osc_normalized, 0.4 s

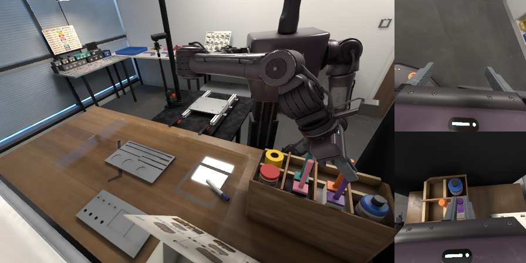R 607 14 1227, 27 59 -76, 91 -41 1, 13. L 18 271 614, -20 66 -72, 71 61 36, 110. Base. Camera 906 -270 1576, -79 -13 -60, -9 99 -10

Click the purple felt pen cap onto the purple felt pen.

[0.000, 0.000, 0.000, 0.000, 0.000, 0.000, 0.52, 0.000, 0.000, 0.000, 0.000, 0.000, 0.000, -1.00, 0.000, 0.000, 0.000]
